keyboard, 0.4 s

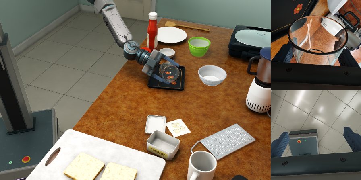R -818 570 509, 0 100 0, -97 0 -24, 110. L 153 721 1030, 85 31 -43, 48 -78 40, 78. Camera 793, -1 62 79, 100 1 0

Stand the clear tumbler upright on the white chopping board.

L> a11 r22 s10 i12 e7 l7 x10
